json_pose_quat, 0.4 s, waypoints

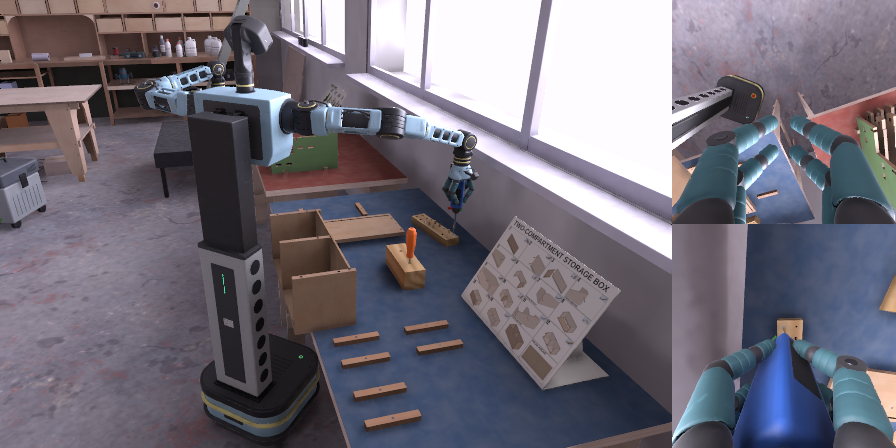R 376 -689 1036, -1 0 -100, -79 61 1, 15, tips 19 -15 129, 19 17 130, -19 18 130, -19 -17 130. L 353 379 1217, 0 -1 -100, 94 35 0, 12, tips 19 14 131, 19 -14 131, -19 -14 132, -19 14 131. Base. Camera -1316 -1082 1735, 80 43 -43, 47 -88 -1
{"right": {"position": [0.376, -0.689, 1.036], "rotation": [0.004, 0.441, -0.898, -0.002], "gripper": 0.015, "thumb": [0.019, -0.015, 0.129], "index": [0.019, 0.017, 0.130], "middle": [-0.019, 0.018, 0.130], "ring": [-0.019, -0.017, 0.130]}, "left": {"position": [0.353, 0.379, 1.217], "rotation": [0.003, 0.570, 0.822, -0.003], "gripper": 0.012, "thumb": [0.019, 0.014, 0.131], "index": [0.019, -0.014, 0.131], "middle": [-0.019, -0.014, 0.132], "ring": [-0.019, 0.014, 0.131]}, "base": [0.000, 0.000, 0.000]}

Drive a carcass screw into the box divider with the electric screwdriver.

{"right": {"position": [0.376, -0.688, 1.030], "gripper": 0.000, "thumb": [0.017, 0.020, 0.106], "index": [0.020, -0.034, 0.073], "middle": [-0.018, -0.034, 0.071], "ring": [-0.018, 0.036, 0.072]}, "left": {"position": [0.352, 0.380, 1.217], "rotation": [0.003, 0.570, 0.822, -0.002], "index": [0.019, -0.014, 0.132], "ring": [-0.019, 0.015, 0.131]}}
